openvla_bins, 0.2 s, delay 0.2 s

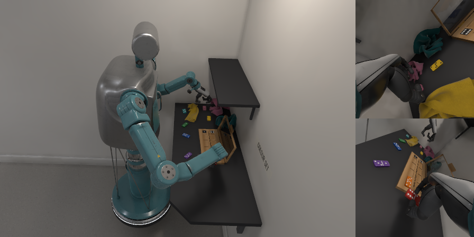R 188 242 1183, -2 79 61, 25 -59 77, 11, tips 17 28 106, 18 64 108, 6 44 64. L 182 -109 1566, -2 74 67, -100 -6 4, 22, tips 16 -21 106, 17 -72 107, 6 -44 74. Base. Camera 961, 3 -79 -61

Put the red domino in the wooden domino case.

126 124 133 127 149 144 19 128 128 128 128 128 128 128 128 128 134 128 149 128 128 128 60 128 128 128 128 128 128 128 128 128 128 128 128
